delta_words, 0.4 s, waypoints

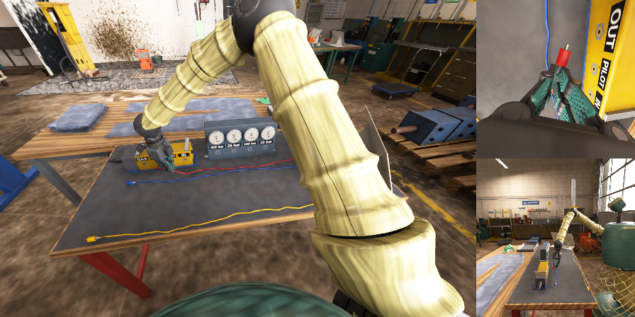R -312 535 563, 2 99 11, 22 -11 97, 7. Base. Head -20 41. Camera 617, 0 65 76, 100 0 0

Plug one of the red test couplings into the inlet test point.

R right 39 up 6 near 21 tipnear 2 cw 25 tipleft 1 close 7 B500500500
